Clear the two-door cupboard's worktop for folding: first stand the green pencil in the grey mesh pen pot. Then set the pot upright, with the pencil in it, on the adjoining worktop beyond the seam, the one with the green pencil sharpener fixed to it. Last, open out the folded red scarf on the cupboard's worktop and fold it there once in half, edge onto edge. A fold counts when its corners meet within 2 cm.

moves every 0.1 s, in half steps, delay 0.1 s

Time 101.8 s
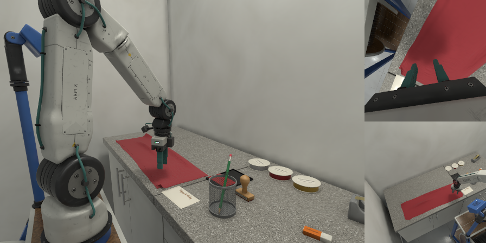C511 R479586463497600501525500597040

hold
hold
hold
R507512470495512504460
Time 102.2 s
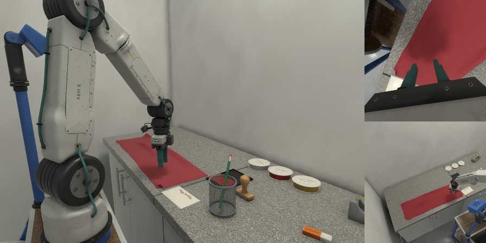C511 R479586467500600500524500597040

R514522442489522508500
R517526433487526510500
R514526432487524510500
R510526436489522508500
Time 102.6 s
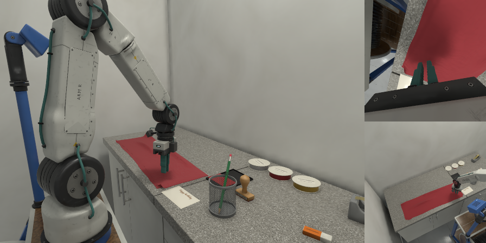C511 R482591455493600493539509592000

R504524445490518507500
R494520455
R485514466
R481506471499500498500
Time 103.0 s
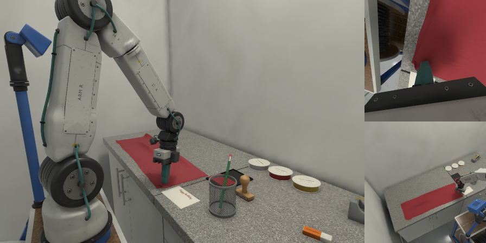C511 R482596443488599489548515587000

R484502475
R485500474
R487500475
R491502484498500501500
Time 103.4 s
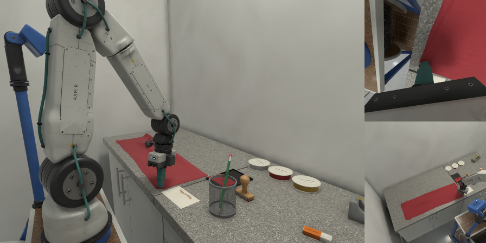C511 R478596437489599489548515587000

R496502495
hold
hold
hold
R500480503500500500540
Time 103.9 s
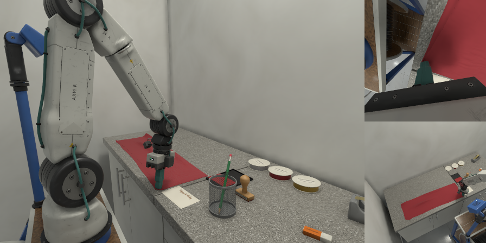C511 R477596436488599488548516586000

R500462510502498499500
R504464532508494494500
R507474557513492488500
R506480565515490486500
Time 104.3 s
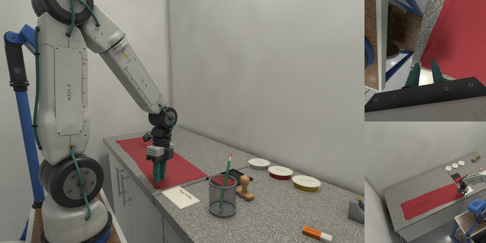C511 R478590441492599492546511588039

R506482562515490486500
R505490541511494492500
R501496514
hold
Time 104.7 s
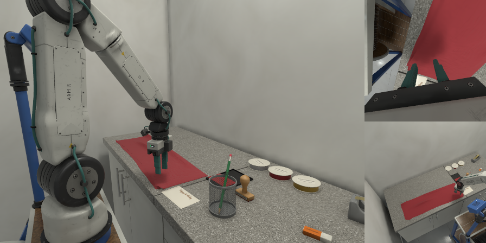C511 R479587452500600500541500591040

R499500498500500500500
R496498505
R479482533500506500500
R462470563500514500500
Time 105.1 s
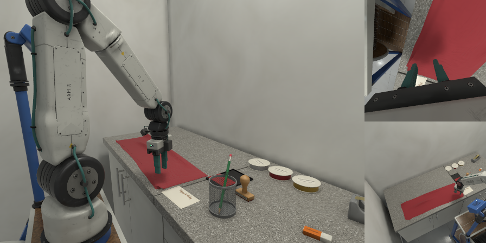C511 R478586453500600500542500591040

R450478584500520500500
R446492592500526500500
R445500593500528500500
R445500593501530502500
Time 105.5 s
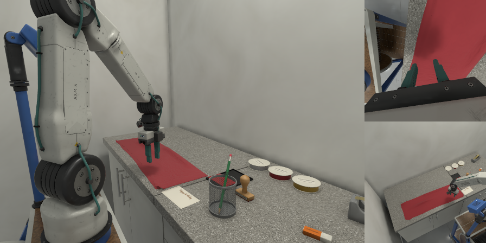C511 R467582472501600500556500583040

R443500594501530502500
R445500593501528502500
R445502593501528502500
R445502593501528502500
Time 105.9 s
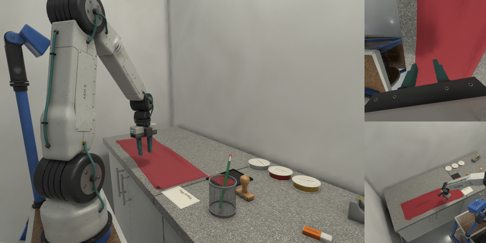C511 R455582492500600500573500569040

R443502594500528500500
R445500593500530500500
R445500593501530502500
R445500593501528502500
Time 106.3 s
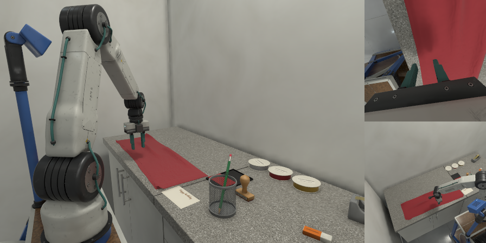C511 R443582513501600500586500551040

R445500593501528502500
R446500592503528500500
R446500592502528499500
R443500592500528500500
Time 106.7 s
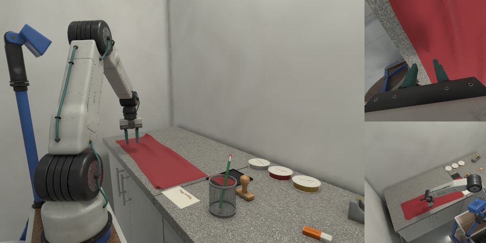C511 R431582533500600500595500531040

R445502593501528502500
R446500592501528502500
R446500592501528502500
R443500592502528499500
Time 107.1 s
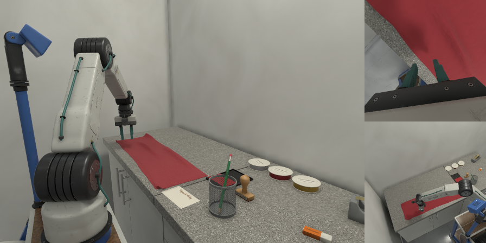C511 R419582554500600500600500510040

R445500593502528499500
R445500593501528502500
R446504592501528502500
R445508590501528502500
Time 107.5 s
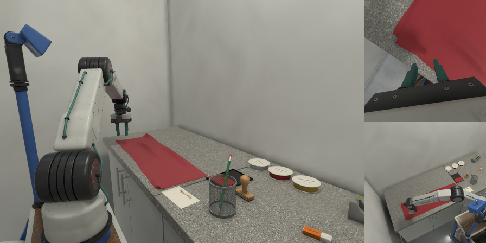C511 R406582575500600500599500488040

R450514587502528499500
R453520582502526499500
R469516553501516502500
R489508518
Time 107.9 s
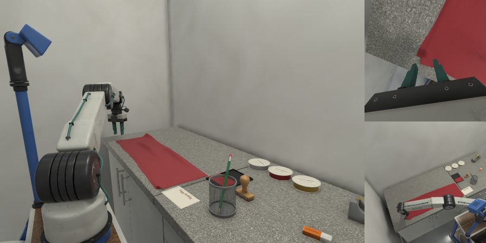C511 R396586593501600499595499468040

hold
R500500500
hold
R499512488500496497500
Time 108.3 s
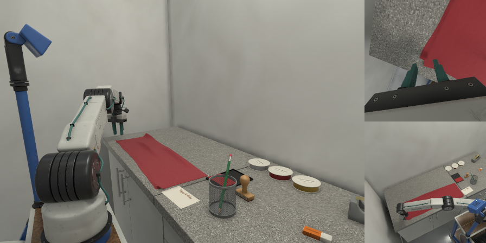C511 R395586593500600500595500468040

R497530475499492496500
R496538478499492496500
R500540490
R500530497500498500500
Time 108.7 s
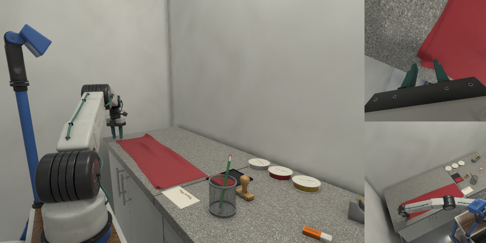C511 R395593590503600500596497472040

R500520500
R500510500
hold
hold
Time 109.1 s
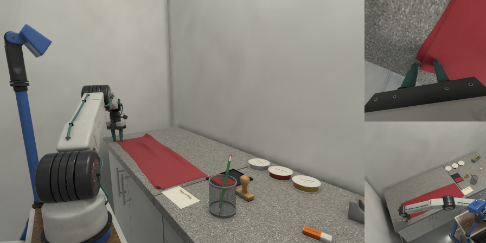C511 R395597590502600500596498472040

R500500500500500500460
hold
hold
hold
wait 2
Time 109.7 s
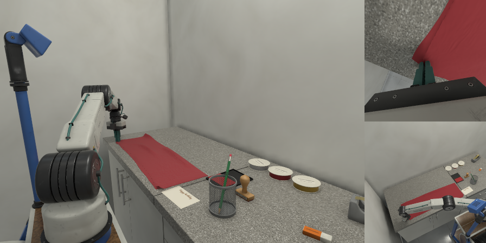C511 R395597590503600500596497472002

hold
hold
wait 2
R505482496
R509466496
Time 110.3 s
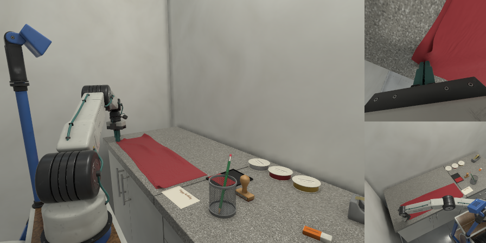C511 R395597590502600499596497473002

R512456496
R510464497
R506476498
R502492499
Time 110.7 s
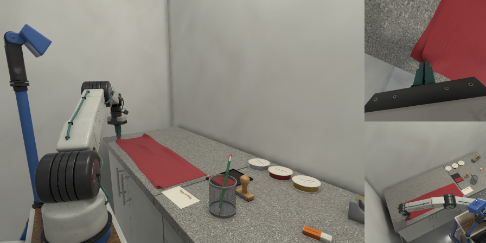C511 R397589589502600500596498473002

hold
hold
hold
R504478509
R509460518501502502500
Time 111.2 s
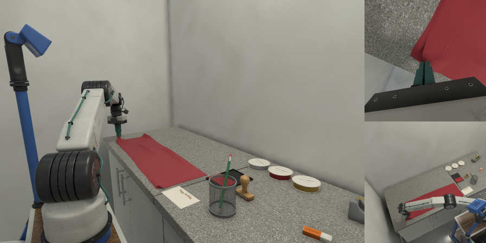C511 R397587589502600499596498473002

R505470524
R498496524500502503500
R490534517500502503500
R484554509
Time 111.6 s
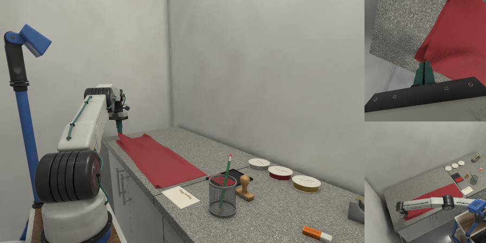C511 R398584594501600500596499471002

R488540504
R496512501
hold
R500500500
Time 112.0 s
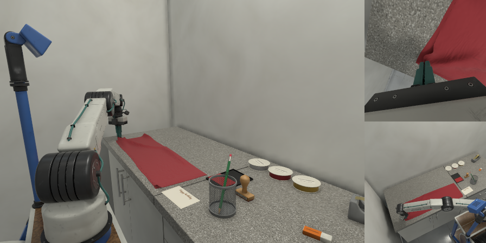C511 R396590595500600500596500471002

R500500500
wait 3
R500516500
R498528501500500500534
R498522501
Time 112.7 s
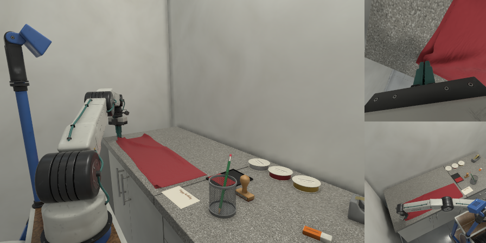C511 R396591595500600500596500471002

hold
hold
hold
hold
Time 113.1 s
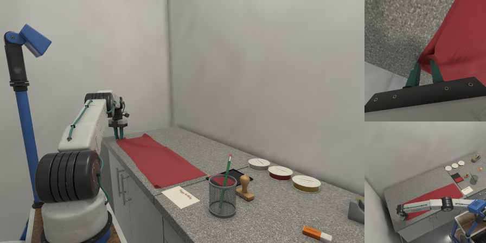C511 R395594595500600500596499471036

hold
hold
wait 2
R502486499
R503470500
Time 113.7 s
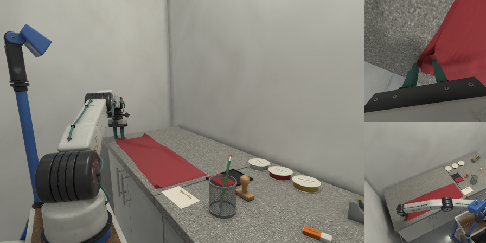C511 R395594595500600500596500471036

R501454502
R501452502
R502466499
R502490499
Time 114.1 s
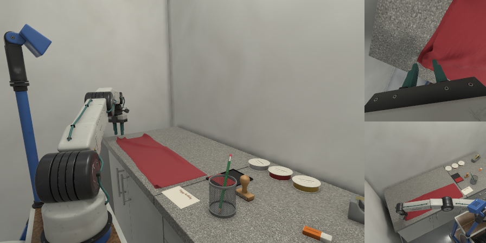C511 R396586595500600500596500471036

hold
hold
R521508492500502500464
R544518485
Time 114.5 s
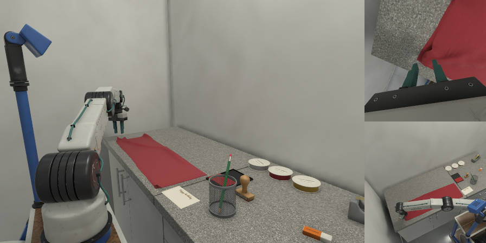C511 R396584595500600500596500471036

R544528485501502502500
R529540489500502500500
R511540494
R498536501
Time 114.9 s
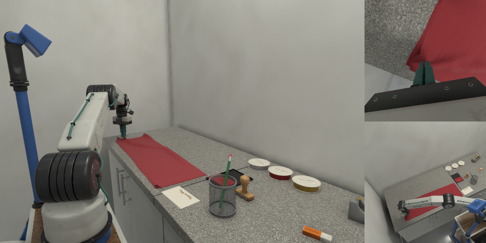C511 R404591592500600500595500469000

R484524505
R476512508
R472504509
R473502507
